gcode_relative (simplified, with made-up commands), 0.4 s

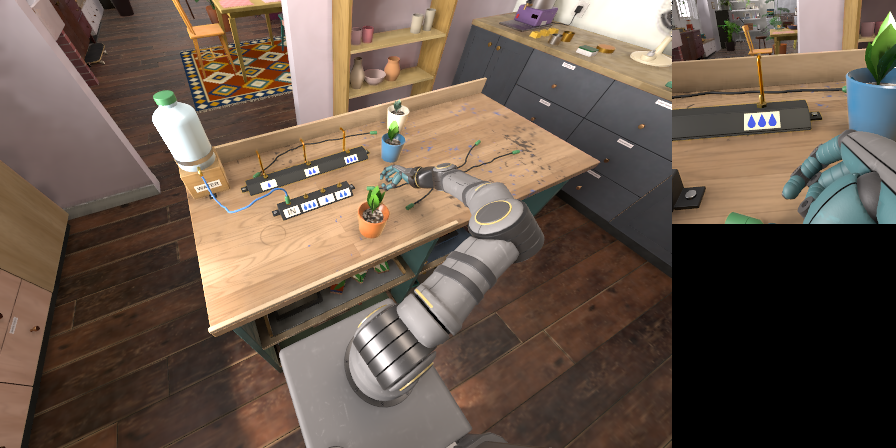R 522 -280 35, 29 68 -67, 92 -39 0, 13, tips 15 22 90, 14 57 91, 5 37 62. Base. Head -25 52. Camera 7 126 632, 56 -26 -79, -42 -91 0

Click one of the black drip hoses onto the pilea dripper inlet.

G91 G1 X12.3 Y21.9 Z-16.2 A0.0 B0.0 C1.1 S13.2
